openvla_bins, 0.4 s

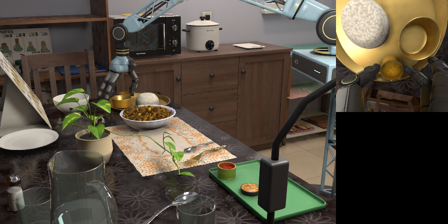R -206 -88 1826, 0 96 28, -81 16 -56, 57, tips 0 -42 176, 30 99 174, 0 38 178, -30 108 170. Base. Camera 500, -1 -95 -30

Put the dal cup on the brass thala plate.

128 128 128 128 128 128 106 128 125 128 128 128 128 128 131 128 128 128 128 128 128 128
